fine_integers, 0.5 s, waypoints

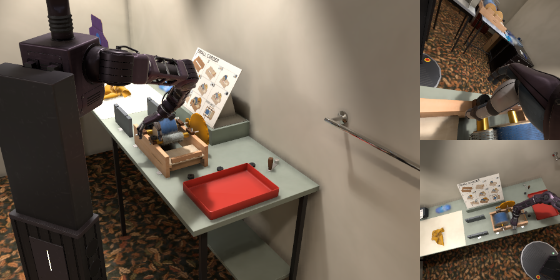R 462 -28 134, -3 8 -100, -37 92 9, 70, tips 26 -4 104, 20 79 105, 5 79 105, -8 33 55, -18 33 50. Base. Camera -931 -847 963, 82 32 -47, 37 -93 1
46212,-2769,13425,5978,-30686,-1321,7011,2590,-416,10398,2021,7852,10545,537,7858,10495,-829,3346,5549,-1768,3265,5017,0,0,0

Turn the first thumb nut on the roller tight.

46306,-2513,13322,5988,-30651,-1358,6696,1220,-55,10419,2019,7869,10542,528,7921,10537,-832,3343,5551,-1745,3256,5023,42,-25,8
